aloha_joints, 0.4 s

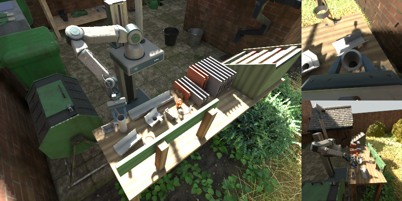R joints -77 -76 -118 122 -140 30 -111, 451 -366 138, 65 -19 -73, -28 -96 0, 55. Torso joints 576. Base. Camera 1015 -572 965, -52 40 -75, 60 80 1
[-1.340, -1.321, -2.059, 2.137, -2.451, 0.518, -1.934, 0.50, 0.576, 0.000, 0.000, 0.000]

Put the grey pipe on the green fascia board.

[-1.374, -1.129, -1.993, 2.156, -2.258, 0.474, -1.920, 0.45, 0.576, 0.000, 0.000, 0.000]
